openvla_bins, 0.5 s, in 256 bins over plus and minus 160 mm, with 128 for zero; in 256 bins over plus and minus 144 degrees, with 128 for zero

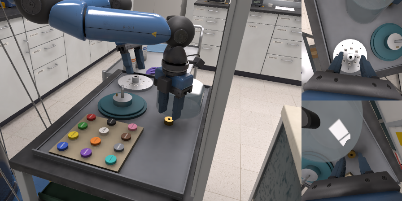R 54 31 689, -6 86 50, 72 38 -58, 39. L -55 -118 887, 21 94 28, -64 35 -69, 52. Base. Camera 417, 6 -87 -50

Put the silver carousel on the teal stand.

128 137 134 128 128 128 105 127 141 136 128 128 128 140 128 128 128
